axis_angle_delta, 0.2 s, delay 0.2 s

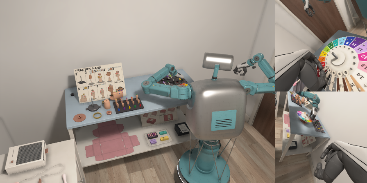R 401 -351 166, 0 0 -100, 67 74 0, 8, tips 17 31 106, 18 63 108, 6 43 74. L 486 157 56, 4 1 -100, -24 97 0, 1, tips 17 -33 106, 19 -55 108, 7 -44 69. Base. Camera -1197 705 1221, 81 -8 -58, -11 -99 -2

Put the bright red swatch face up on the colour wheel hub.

right gripper: 0.8; thumb: 0.0 0.0 0.0; index: 0.0 0.0 0.0; middle: 0.0 0.0 0.0
left position: 0.0 0.0 0.7; gripper: 0.8; thumb: 0.0 0.4 0.0; index: -0.1 -0.9 0.0; middle: 0.0 0.1 0.4
base: 0.0 0.0 0.0
